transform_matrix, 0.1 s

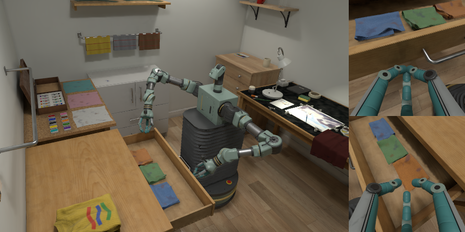R 596 -6 838, 36 58 -73, 54 -77 -34, 26, tips 0 -21 147, 18 11 147, -18 10 147. L 436 410 717, 72 -26 -64, 0 -92 38, 0, tips 0 7 147, 6 -4 148, -7 -4 147. Base. Camera 1137 1367 1822, -42 -76 -50, -89 46 4
right matrix: 0.761 0.543 0.356 0.596 0.278 -0.768 0.577 -0.006 0.587 -0.340 -0.735 0.838; gripper: 0.026; thumb: 0.000 -0.021 0.147; index: 0.018 0.011 0.147; middle: -0.018 0.010 0.147
left matrix: 0.695 0.001 0.719 0.436 0.276 -0.924 -0.265 0.410 0.664 0.382 -0.642 0.717; gripper: 0.000; thumb: 0.000 0.007 0.147; index: 0.006 -0.004 0.148; middle: -0.007 -0.004 0.147
base: 0.000 0.000 0.000

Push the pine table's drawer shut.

right matrix: 0.761 0.543 0.356 0.596 0.278 -0.767 0.578 -0.006 0.587 -0.341 -0.735 0.838; thumb: 0.000 -0.022 0.147; index: 0.018 0.010 0.147
left matrix: 0.695 0.001 0.719 0.444 0.275 -0.924 -0.265 0.410 0.664 0.382 -0.642 0.717; thumb: 0.000 0.002 0.145; index: 0.000 -0.001 0.144; middle: -0.001 -0.001 0.144
